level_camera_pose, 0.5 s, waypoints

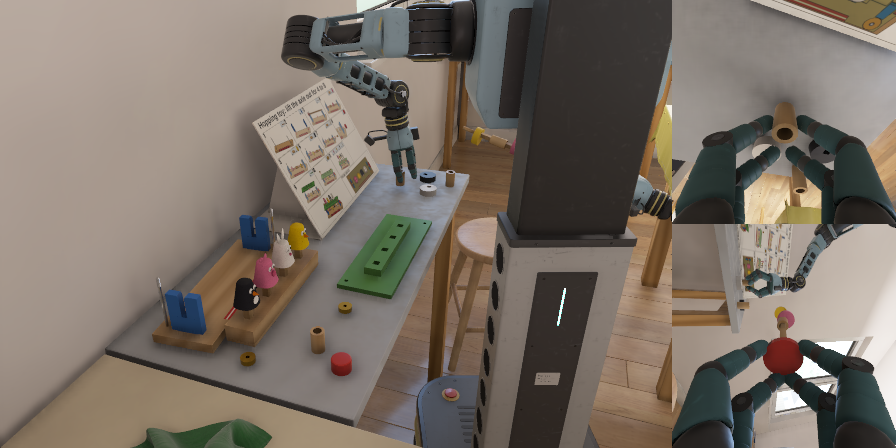R 587 542 1220, -81 -23 54, 16 -97 -18, 28, tips 19 -23 130, 19 21 130, -19 5 130, -19 -4 131. L 172 588 1372, 20 98 -3, 13 0 99, 19, tips 19 19 131, 19 -17 131, -19 -12 128, -19 9 128. Base. Camera 631, -1 47 88, 100 3 0
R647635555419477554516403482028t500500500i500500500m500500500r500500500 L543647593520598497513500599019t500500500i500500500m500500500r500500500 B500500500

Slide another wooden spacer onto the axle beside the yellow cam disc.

R647635555419477553517403483013t499533483i507452461m500457456r500544453 L551632599548586483461538584004t500494498i500507497m500501500r500499500
